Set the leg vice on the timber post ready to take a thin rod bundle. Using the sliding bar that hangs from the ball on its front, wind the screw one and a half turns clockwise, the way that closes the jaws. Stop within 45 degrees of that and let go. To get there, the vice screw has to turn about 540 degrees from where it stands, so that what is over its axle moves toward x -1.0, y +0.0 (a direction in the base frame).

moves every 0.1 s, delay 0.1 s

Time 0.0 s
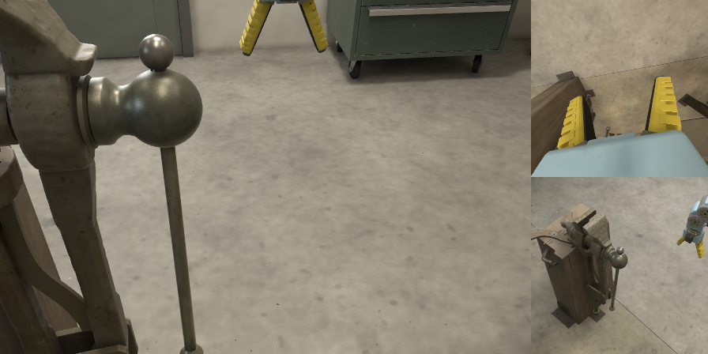C537 R509579440500600500599500513092e558496463

hold
R498498496501498502500
R496497489502495505500
R495494477504490509500
R494490466507485514500
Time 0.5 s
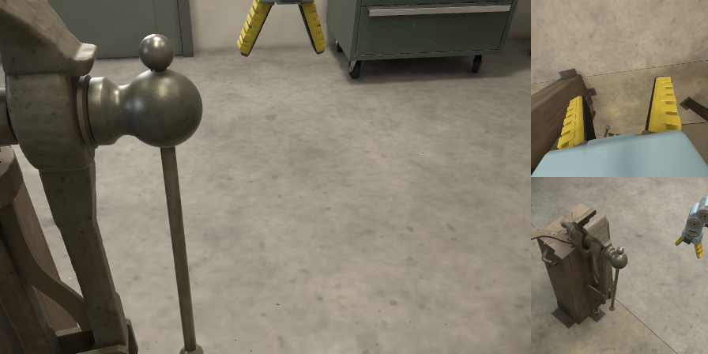C537 R507577435493600503598507521092e560496459

R494487459510482517500
R497484459513480518500
R501481462515480518500
R505479466517480518500
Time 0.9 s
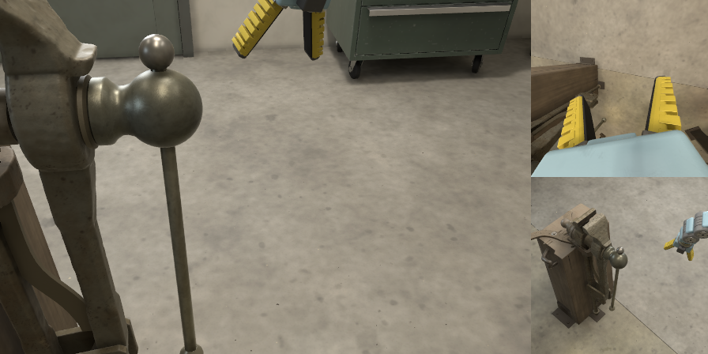C537 R506570417465593514583524550092e572496443

R508476470519481518500
R511473472520483517500
R516472475521484516500
R518471480522486515500
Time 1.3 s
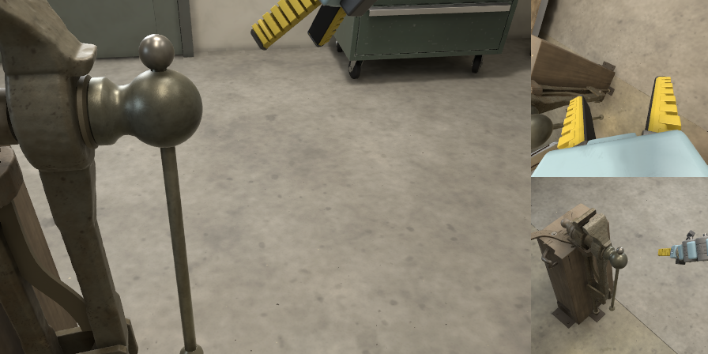C537 R511558404438575524559523577092e588497430

R517475487519489512500
R512482491513493508500
R507490496508497504500
hold
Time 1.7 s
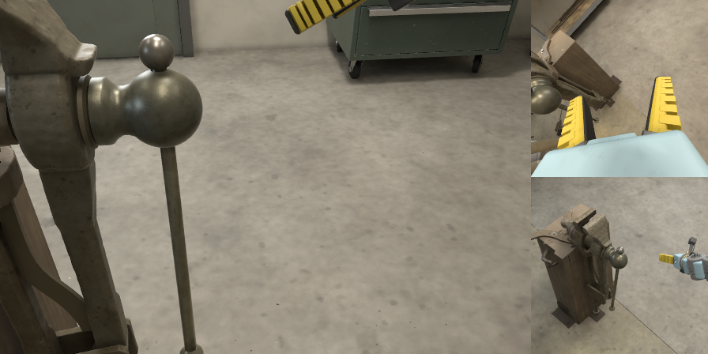C537 R516550400426561530547513587092e597498425

hold
hold
hold
B500497502
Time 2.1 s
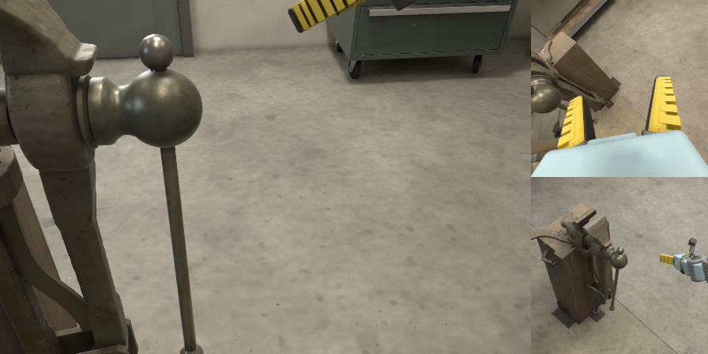C537 R516550400426560531547513587092e597497425

B500489508
B500478516
B499467524
B498457530
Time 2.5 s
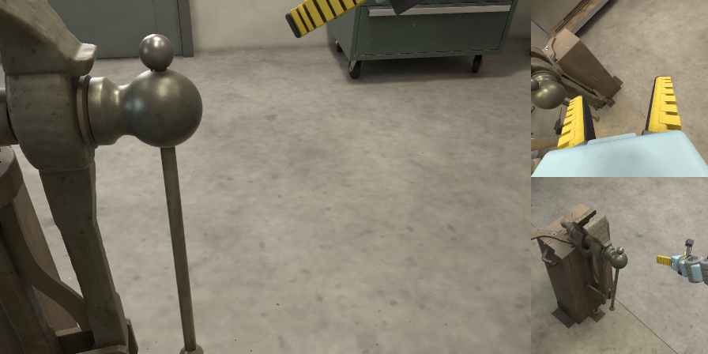C537 R515550395425560528544513589092e595497423

B498449536
B496443541
B493439544
B491436546
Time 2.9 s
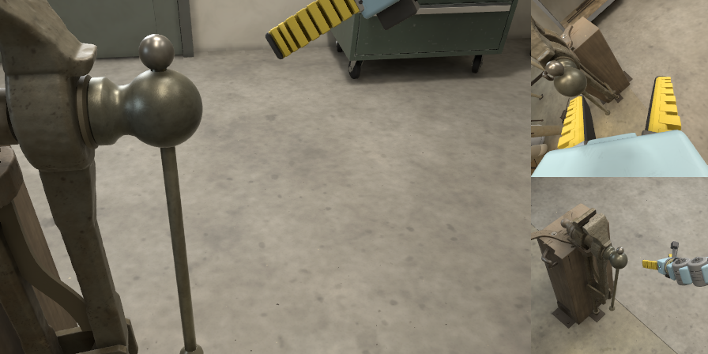C537 R507550380423560520533513593092e585497417

B489436546
B487438545
B485442543
B484447539
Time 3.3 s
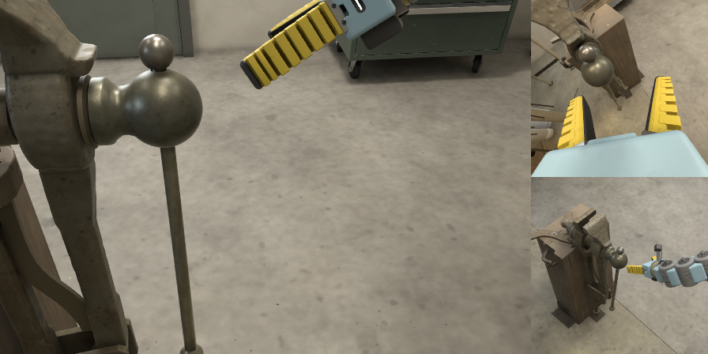C537 R499550363420560507519513597092e569497411

B486455534
B488464528
B489473521
B492483514
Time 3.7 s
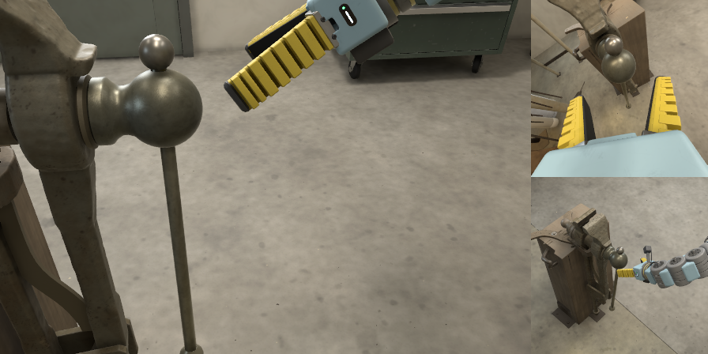C537 R496550355420560501510513599092e563497409

B497493506
hold
hold
hold
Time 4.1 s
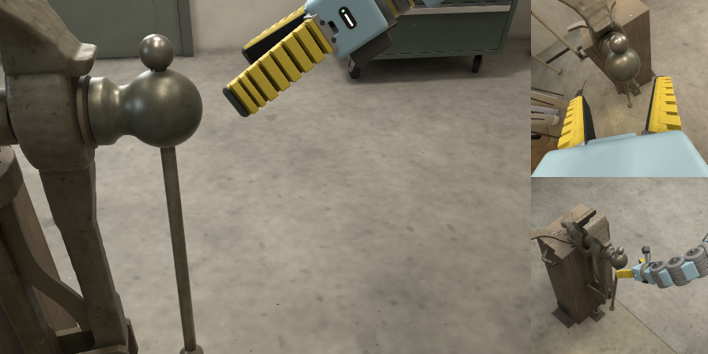C537 R496550354420560499509513599092e561497408

hold
hold
R500501500
R500504500e500504500
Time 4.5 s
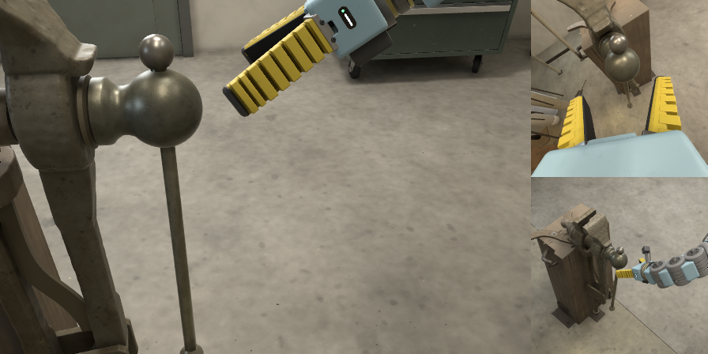C537 R496550354420560499509513599092e561497408

R500508500e500508500
R500512501e500513500
R500516500e499517500
R501520500e500522500
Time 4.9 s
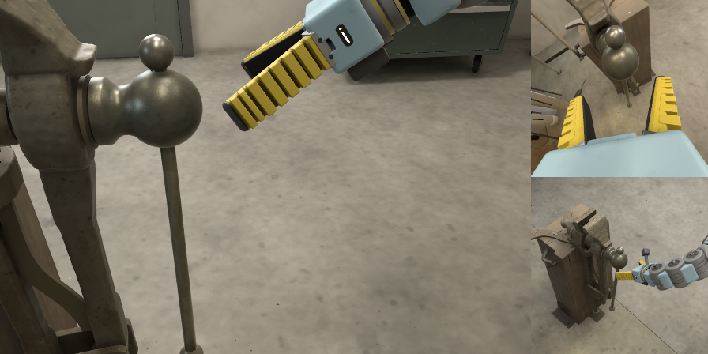C537 R496554354420560499509513599092e560500408

R500523500e502521499
R500527500e501522498
R500526500e501523499
R500524500e500524500
